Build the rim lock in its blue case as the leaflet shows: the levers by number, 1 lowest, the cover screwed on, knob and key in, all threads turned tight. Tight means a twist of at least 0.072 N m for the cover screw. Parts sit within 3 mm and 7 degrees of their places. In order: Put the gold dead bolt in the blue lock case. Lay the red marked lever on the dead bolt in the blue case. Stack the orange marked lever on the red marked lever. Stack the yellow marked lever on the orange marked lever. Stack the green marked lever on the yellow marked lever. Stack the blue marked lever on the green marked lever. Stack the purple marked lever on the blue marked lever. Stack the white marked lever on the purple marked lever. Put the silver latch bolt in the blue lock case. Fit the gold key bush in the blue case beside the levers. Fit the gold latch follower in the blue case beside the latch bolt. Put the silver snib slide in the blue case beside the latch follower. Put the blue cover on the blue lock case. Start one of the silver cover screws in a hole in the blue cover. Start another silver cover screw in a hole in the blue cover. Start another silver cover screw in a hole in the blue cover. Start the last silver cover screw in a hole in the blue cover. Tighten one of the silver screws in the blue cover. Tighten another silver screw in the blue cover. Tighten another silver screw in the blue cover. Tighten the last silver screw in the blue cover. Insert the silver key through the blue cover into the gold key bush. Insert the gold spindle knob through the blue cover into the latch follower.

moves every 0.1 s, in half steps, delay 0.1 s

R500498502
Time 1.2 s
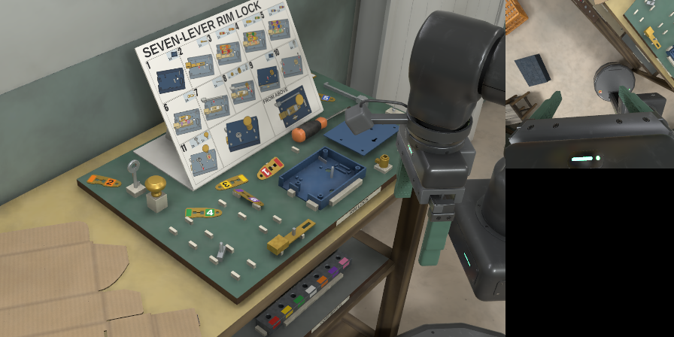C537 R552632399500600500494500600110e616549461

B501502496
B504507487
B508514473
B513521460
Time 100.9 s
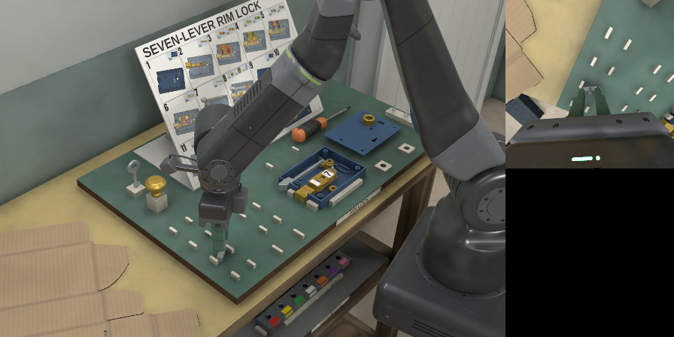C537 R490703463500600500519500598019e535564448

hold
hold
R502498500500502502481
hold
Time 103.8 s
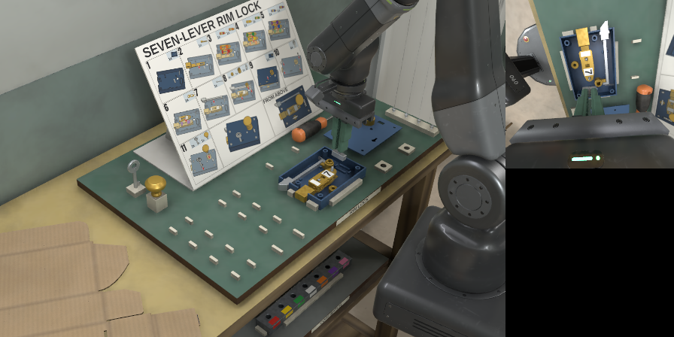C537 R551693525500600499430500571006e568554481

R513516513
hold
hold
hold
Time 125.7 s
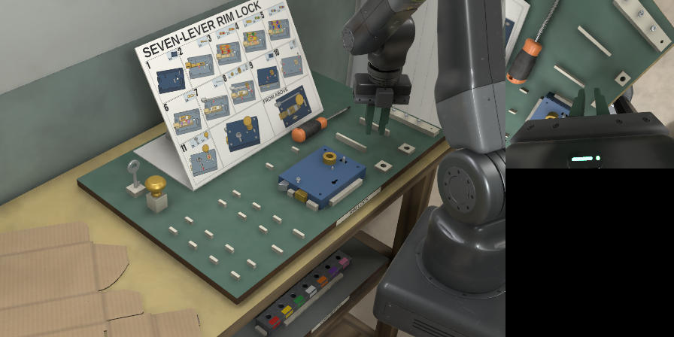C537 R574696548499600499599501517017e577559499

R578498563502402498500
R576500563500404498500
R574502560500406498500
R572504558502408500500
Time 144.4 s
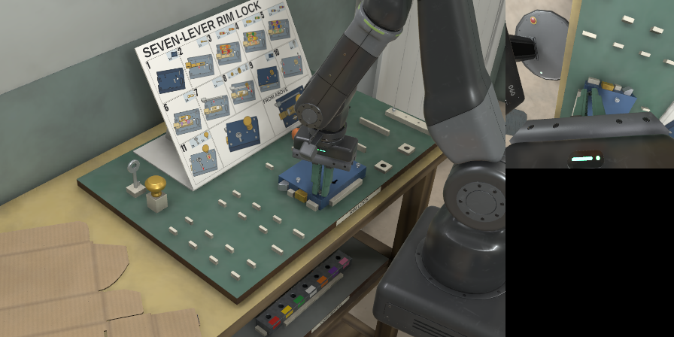C537 R538701499500600500426500567008e555556472

R500500500500620502500
R500500500500620500500
R500500500500618500500
R500500498500618500500
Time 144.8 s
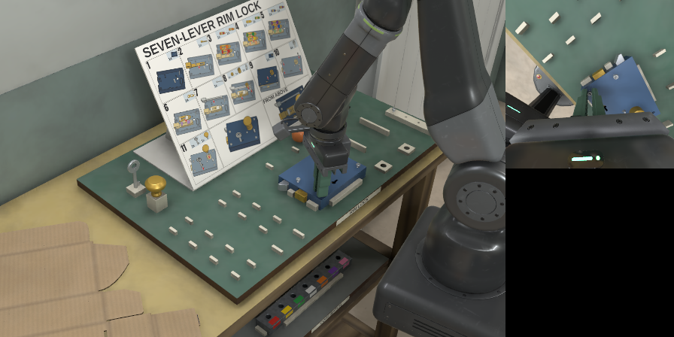C537 R538701499500600500506500600008e555556472

R500500498500620502500
R500500498500620502500
R500500498500620500500
R500500498500620500500
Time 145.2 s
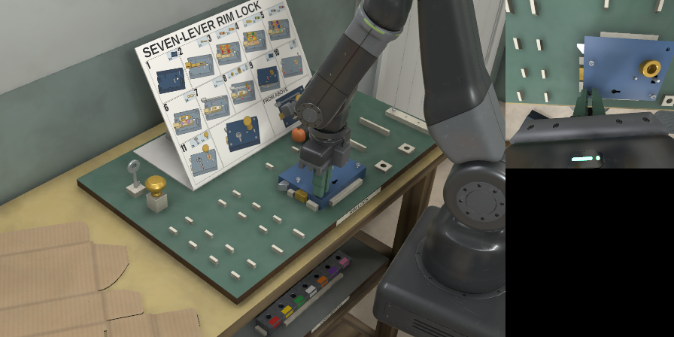C537 R538701499500600501575500566008e555556472

R500500498500618502500
R500500498500618502500
R500500498500620502500
R500500498498620502500
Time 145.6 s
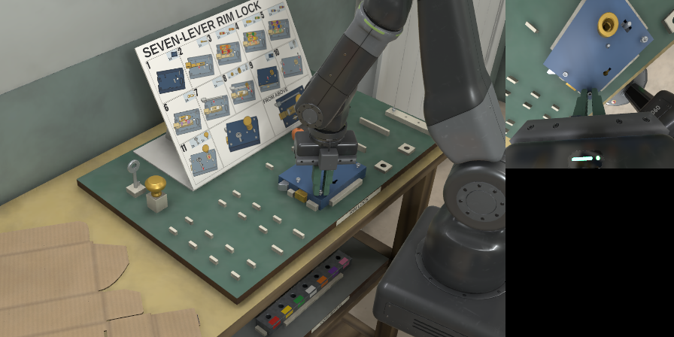C537 R538701500500600501599500483008e555556472

R500500498498620502500
R500500498500620500500
R500500498500618500500
R500500498500618500500
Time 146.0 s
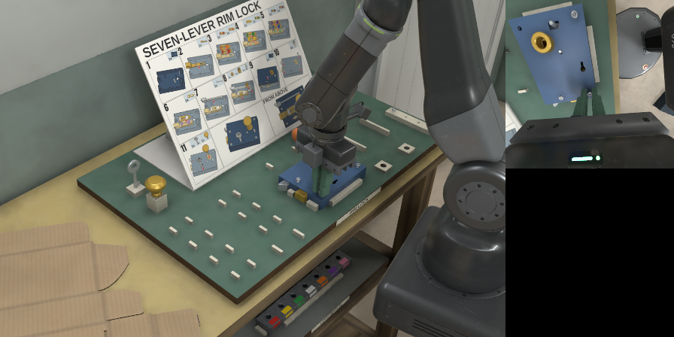C537 R538701499500600500538500408008e555556472

R500500498500620500500
R500500498500612500500
R498500498500570500500
hold
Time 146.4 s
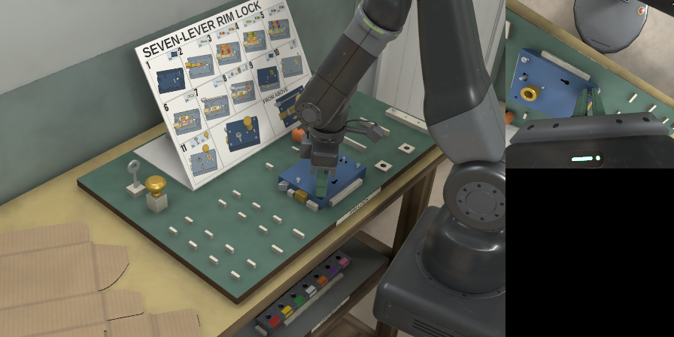C537 R538701499501600500475500403008e555556472

hold
R500500500500500502500
hold
hold
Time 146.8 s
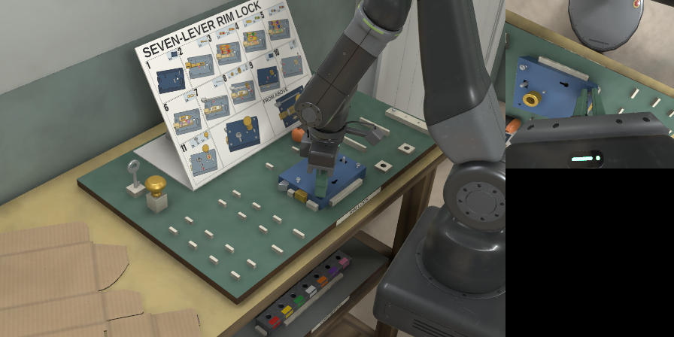C537 R538701499500600500474500403008e555556472

R500500500500498500510
R500500500500500500506
hold
hold
R500498498
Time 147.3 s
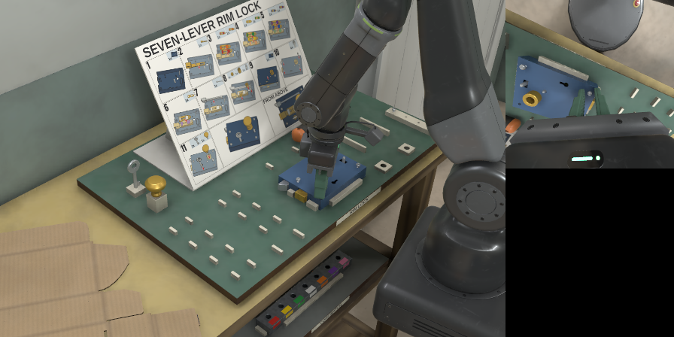C537 R538702499500600500474500403016e555556472

R500490498
R504482502500496500503
R516476520500476500500
R527476543500450500500
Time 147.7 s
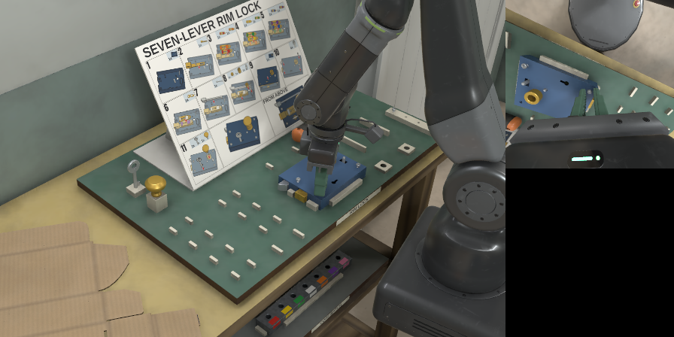C537 R539698501500600500482500402014e559554471

R539484565500428500500
R548492578500412500500
R553498582500404500500
R553500584502404500500
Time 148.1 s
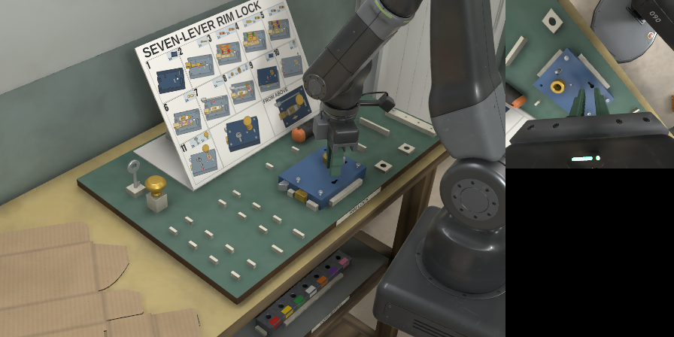C537 R549696517499600499542500409017e565554479

R553500586502404500500
R553500584502402498500
R553500584502402498500
R553500584502402498500
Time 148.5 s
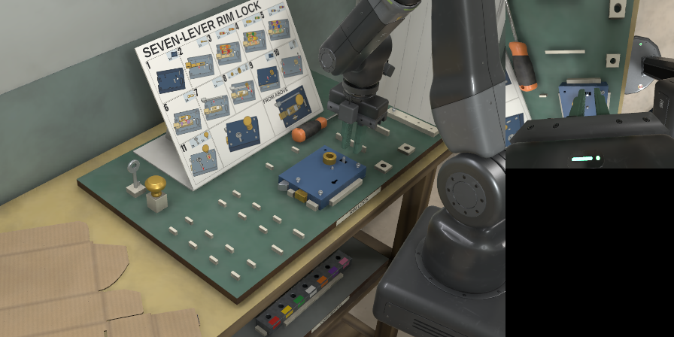C537 R559696533499600500588500452017e570557490

R553500584500404500500
R553500584500404498500
R553500584502402498500
R553500584502402500500
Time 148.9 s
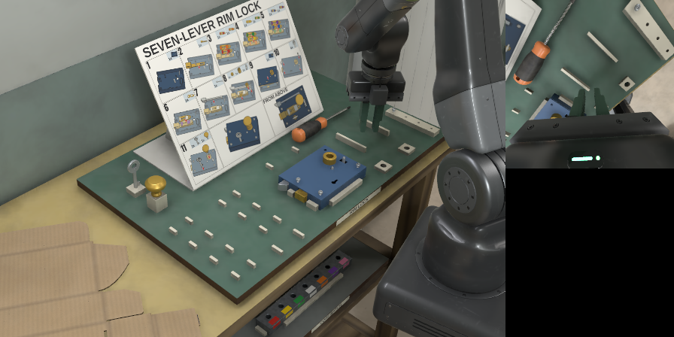C537 R570696551500600499598500522017e575561502

R553500584500404500500
R551500582502404498500
R550502580502406498500
R546504574502412500500
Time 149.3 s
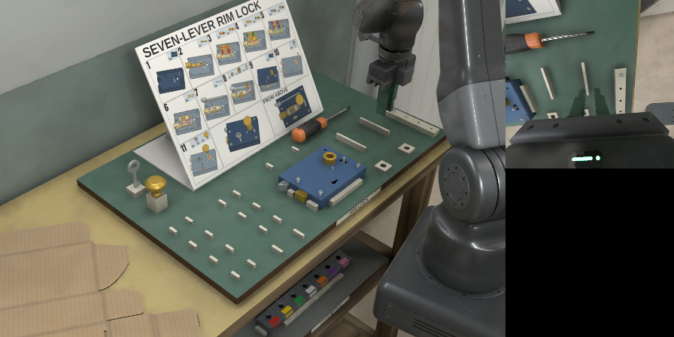C537 R583697572500600500552501586017e581567513

R536510556500432500500
R524512535502456498500
R510508515502478498500
R504502502
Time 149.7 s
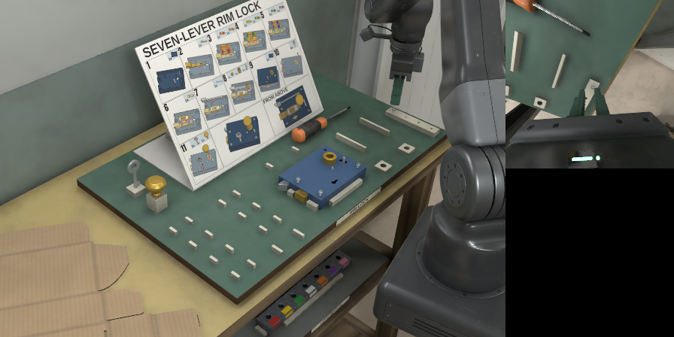C537 R589699581500600500517500598017e583571519

hold
hold
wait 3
R498496496
hold
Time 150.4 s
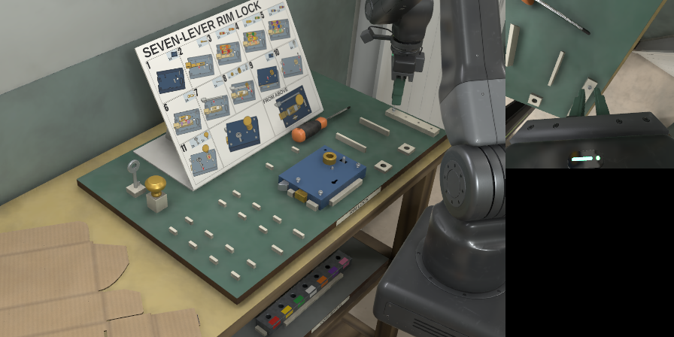C537 R589699581500600500517500598017e583571519

hold
hold
R500514498
R500528500
R500528500
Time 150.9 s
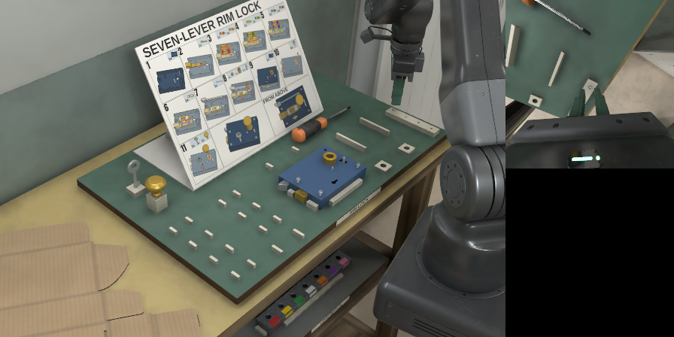C537 R589702581500600500517500598017e583573521

R500520498500500500483
R500510498
hold
hold
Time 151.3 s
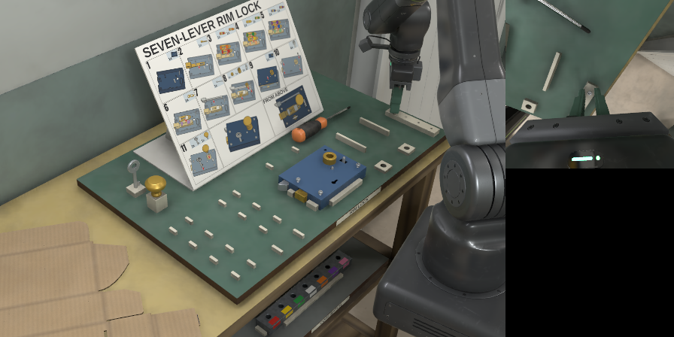C537 R589705581500600500517500598009e582575523

hold
hold
R500496496
R500478496
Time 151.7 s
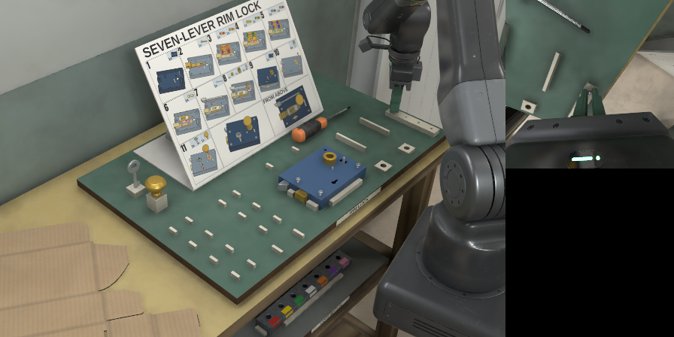C537 R589705581500600500517500598008e582574522

R497458494500494500500
R477456475500466500500
R455468453500436500500
R439480437500416500500
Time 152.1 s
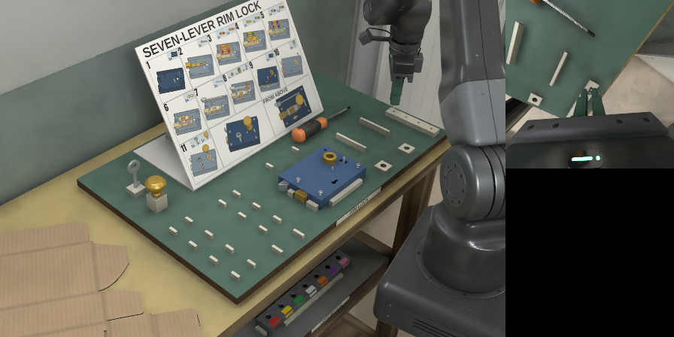C537 R585698578500600500500500600007e581569515

R435490432500408502500
R433494432500406502500
R433496430500404500500
R433496430500404500500
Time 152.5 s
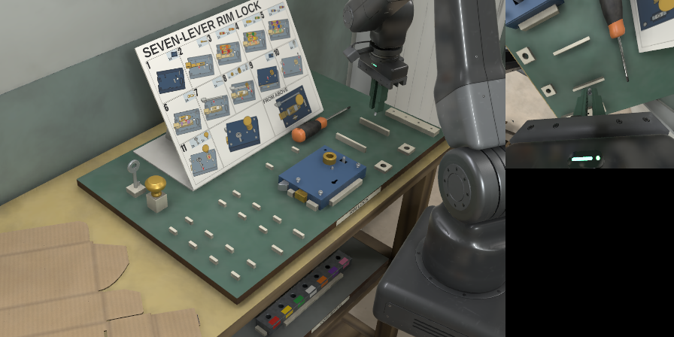C537 R571695564500600500436500577007e574563505

R435496430500404502500
R435496430500404502500
R435496430500406500500
R435498432500408500500
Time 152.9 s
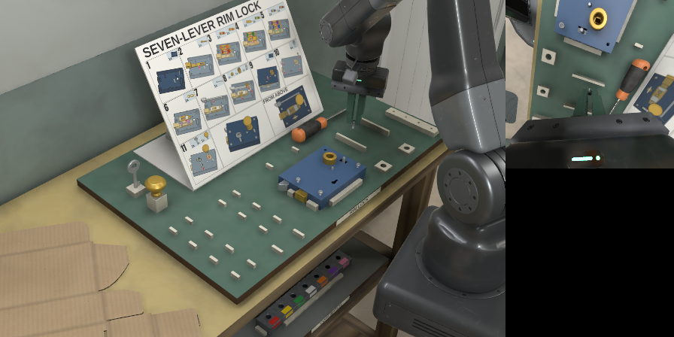C537 R557695549500600501401500515007e567560496

R439502437498412500500
R453508451498432502500
R471512467500456502500
R488508485500478502500
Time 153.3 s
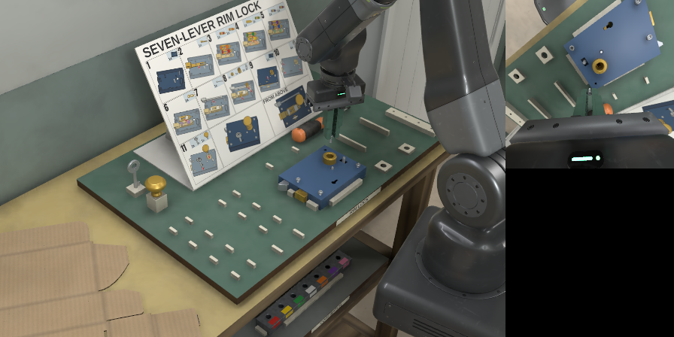C537 R545696537500600500409500459007e562559490

hold
hold
hold
R500498498
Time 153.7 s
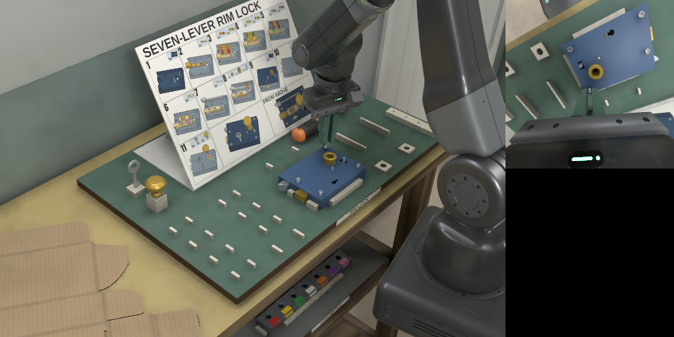C537 R544697536500600500411500454007e561560491

R500500498
R500506498
R500510498
R500508498
R502504498
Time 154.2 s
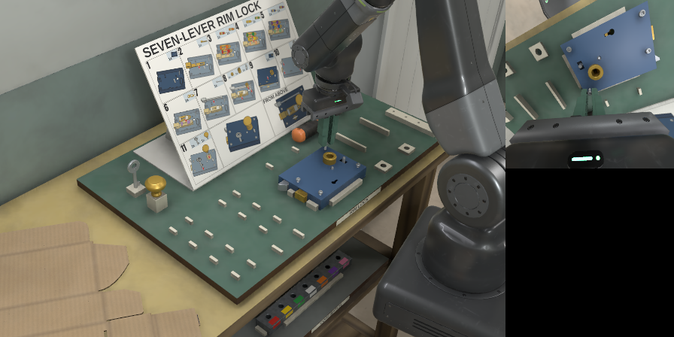C537 R544698536500600500411500454007e560560492

R502502498
hold
hold
R500504498
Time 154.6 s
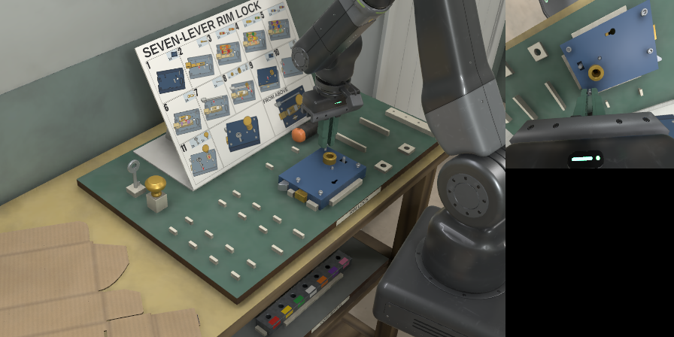C537 R544699536500600500411500454007e560561492

R500508498
R500510498
R500510498500508500500
R500506498500550500500
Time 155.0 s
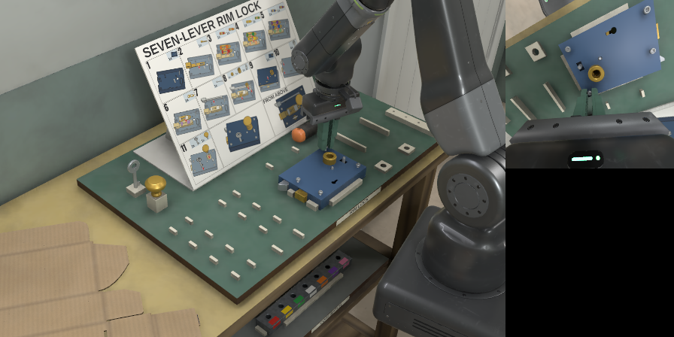C537 R544701537500600500410500456007e559562493

R500502498500594500500
R500502498500616500500
R500502498500620500500
R500502498500620500500
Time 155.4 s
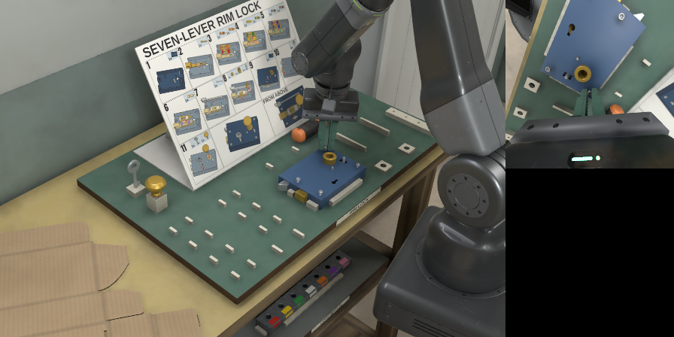C537 R544701537500600500405500532007e559562493

R500502498500620500500
R500502498500620500500
R500502498500620500500
R500502498500622500500
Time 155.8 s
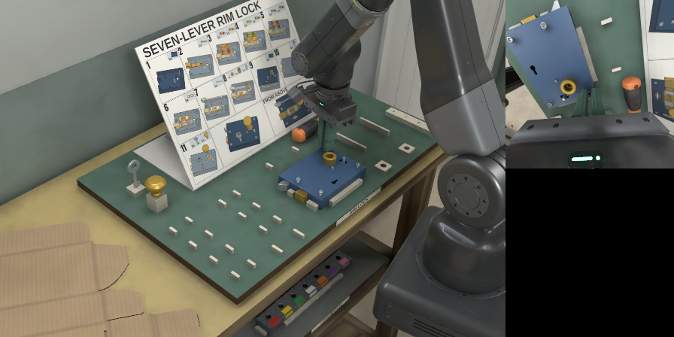C537 R544701537500600500476500597007e559562493

R500502498500622500500
R500502498500620500500
R500502498500620500500
R500502498500620500500
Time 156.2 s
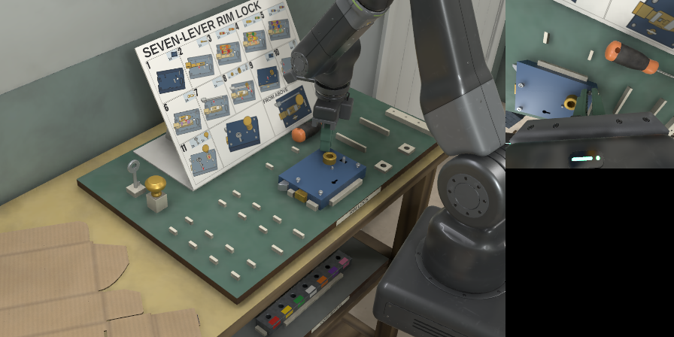C537 R544701537501600500561500579007e559562493

R500502498500620500500
R500502498500622502500
R500502498500622502500
R500502498500620500500
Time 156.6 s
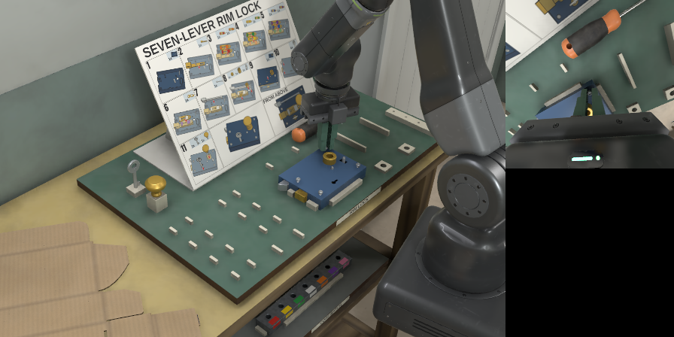C537 R544701537500600500600500502007e559562494

R500502498500620500500
R500502498500622500500
R500502498500622500500
R500502498502620500500
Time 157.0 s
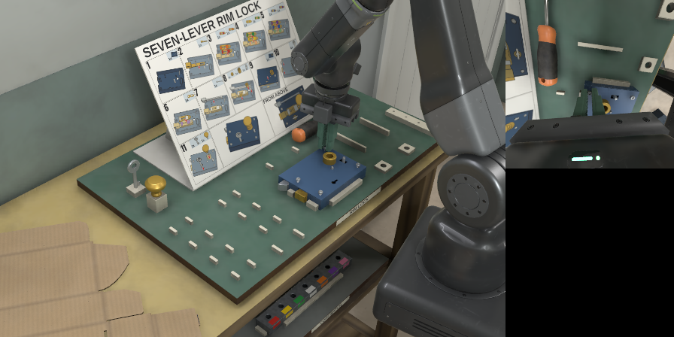C537 R544701537500600500564500423007e559562494

R500502498502620500500
R500502498500620500500
R500502498500620500500
R500502498500622500500
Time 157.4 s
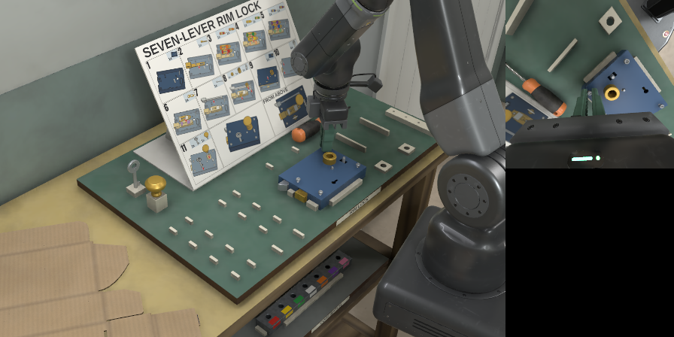C537 R544701537501600500480500402007e559562493

R500502498500614500500
R500502498500570500500
R500502498500526500500
hold
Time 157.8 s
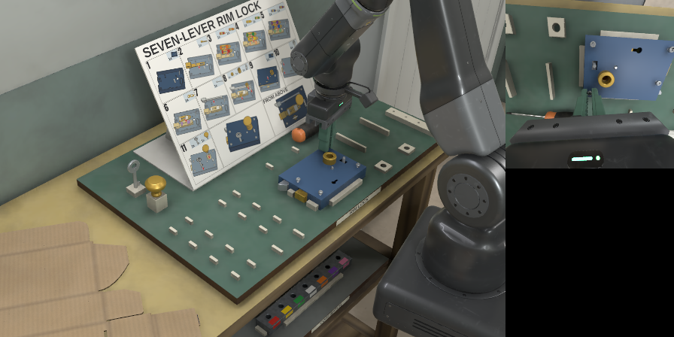C537 R544701537501600500441500419007e559562494

hold
R500502498500500500510
R500502498500500500507
hold
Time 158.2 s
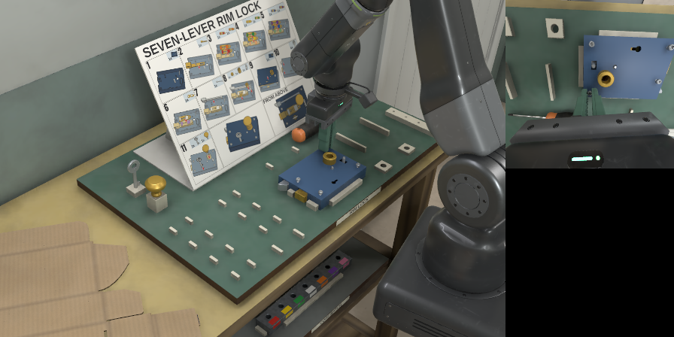C537 R544701537501600500441500420007e558562494

hold
hold
hold
R500498498502492500500
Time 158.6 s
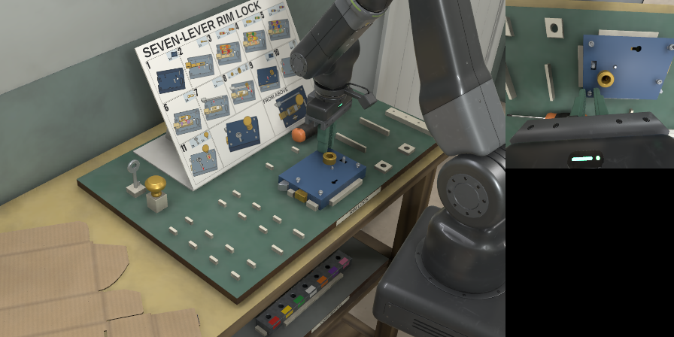C537 R544702537501600500441500419014e558562494

R500498498500450500500
R502498498500406500500
R502498498500386500500
R500498498500382500500
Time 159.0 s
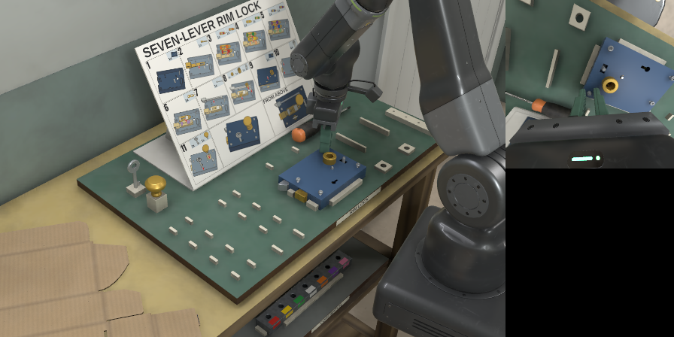C537 R544702536501600500495500400014e558562493

R500498498500380500500
R500500498498380500500
R502500498498380500500
R502498500500380500500
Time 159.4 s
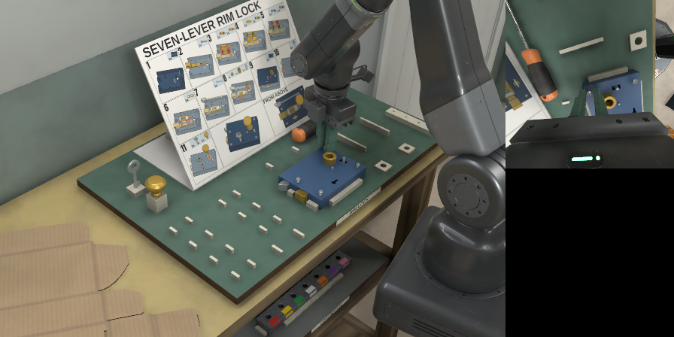C537 R544702536501600500575500434014e558562494

R500498498500380500500
R500498498500382500500
R500500498498382500500
R502500498498380500500
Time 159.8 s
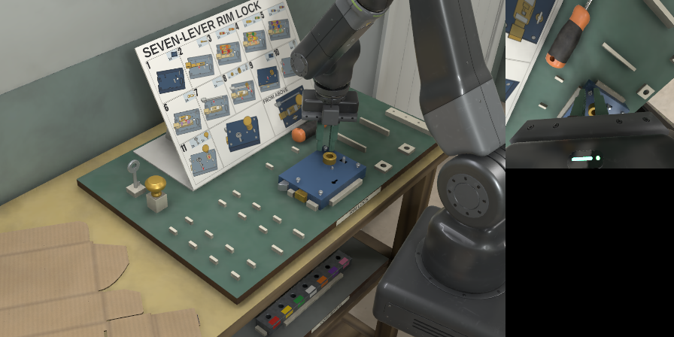C537 R544702536500600500596500528014e558562494

R500500498500380500500
R500498498500382500500
R500498498500382500500
R502498498500380500500
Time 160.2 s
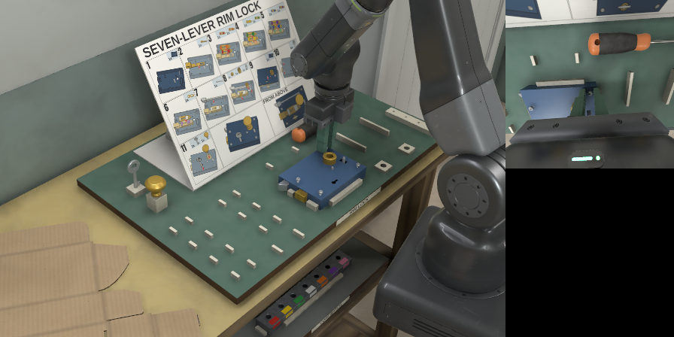C537 R544702536500600500538500592014e558562494

R502500498500380500500
R502500498500380500500
R500498500500382500500
R500498498500382500500
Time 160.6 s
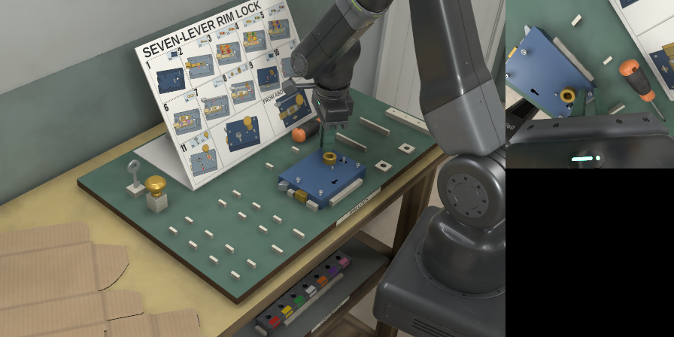C537 R544701536500600500452500588014e558562494

R500498498500380500500
R500500498500380500500
R500500498500380500500
R502498498500380500500
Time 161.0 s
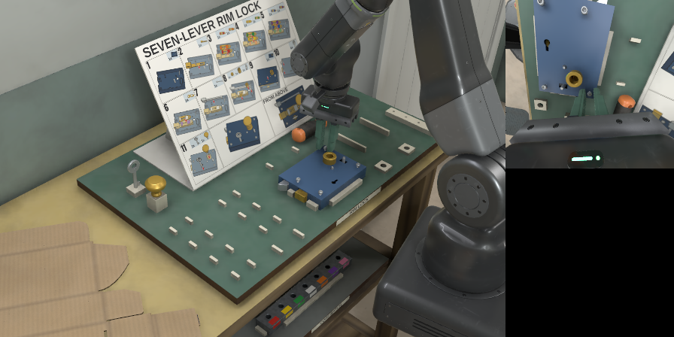C537 R544702536500600500404500528014e558562494

R502498498500382500500
R502498498500390500500
R500500498500430500500
hold
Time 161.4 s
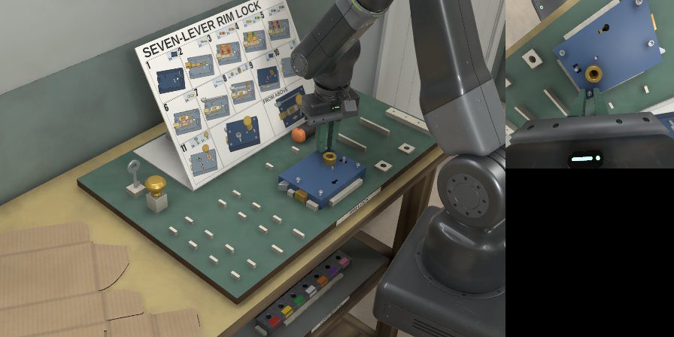C537 R544702536500600500411501454014e558562493

R500498500500496500500
hold
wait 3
R502500498500500500486
hold
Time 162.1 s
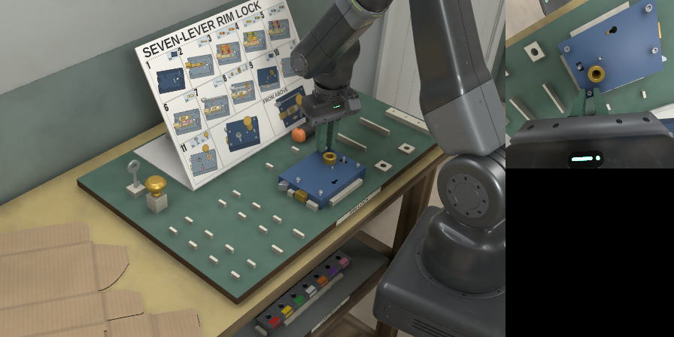C537 R544701536501600500411501454014e558562494

hold
hold
hold
hold
R500498498500528500500
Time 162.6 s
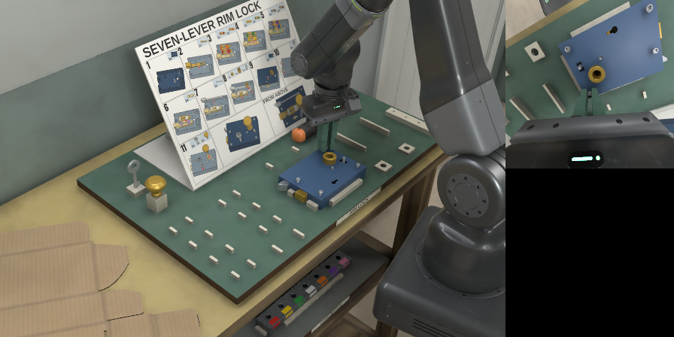C537 R544702537501600500411501454008e558562494

R500498498500574500500
R500498498500608500500
R500498498500618500500
R500498498502618500500
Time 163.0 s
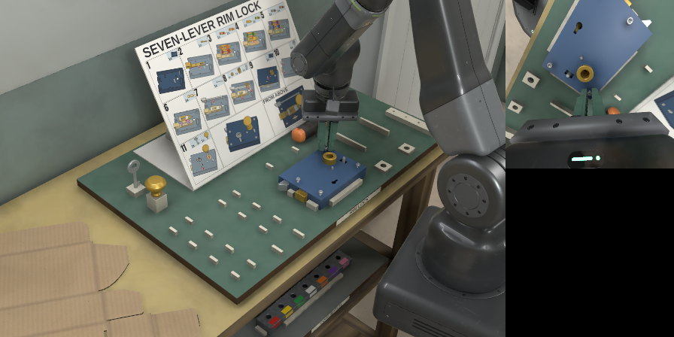C537 R544702536500600500405501533008e558562494

R500498498502620500500
R500498498500620500500
R500498498500620500500
R500498498500618500500
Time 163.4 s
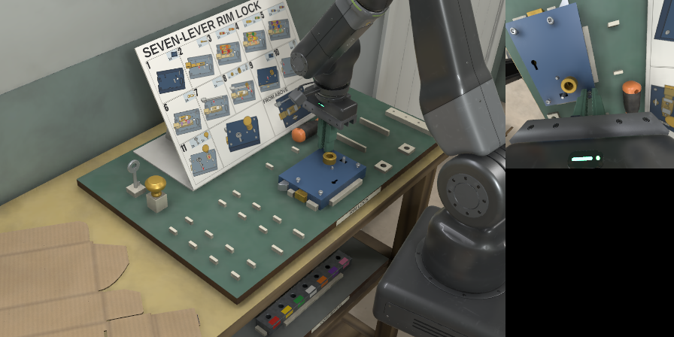C537 R544702537500600500456500590008e558562494

R500498498500618500500
R500498498500620500500
R500498498500620500500
R500498498500620500500
